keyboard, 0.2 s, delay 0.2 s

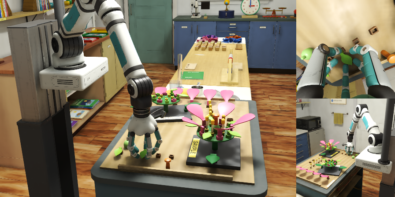R -33 596 1122, 1 100 6, -23 6 -97, 44, tips 0 -30 146, 28 -9 146, 18 24 147, -18 24 147, -29 -9 147. Base. Camera 634, -1 33 94, 100 3 0

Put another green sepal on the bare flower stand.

> d1 w2
